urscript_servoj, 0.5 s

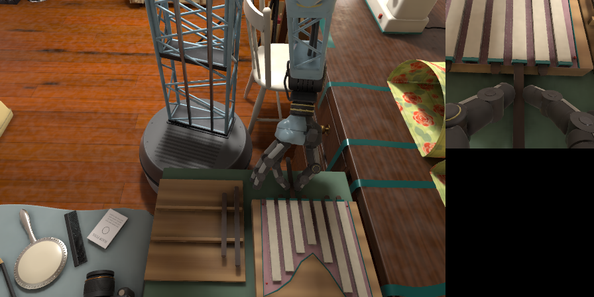R joints -41 84 25 110 43 -70 71, 444 471 44, 69 13 -71, 24 -97 7, 7, tips 0 -17 176, 30 94 176, 0 13 177, -30 95 176. Torso joints 771. Camera 852 397 706, -56 -16 -81, -30 95 2
servoj([-0.7072, 1.4616, 0.4352, 1.9194, 0.7560, -1.2285, 1.2443])
rq_move(244)
set_thumb([0.000, -0.017, 0.176])
set_index([0.030, 0.094, 0.176])
set_middle([0.000, 0.013, 0.177])
set_ring([-0.030, 0.095, 0.176])
set_torso([0.771])

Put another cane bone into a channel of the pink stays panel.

servoj([-0.6983, 1.4578, 0.4309, 1.9020, 0.7539, -1.2074, 1.2289])
rq_move(255)
set_thumb([0.000, -0.009, 0.172])
set_middle([0.000, 0.001, 0.172])
set_ring([-0.030, 0.095, 0.177])
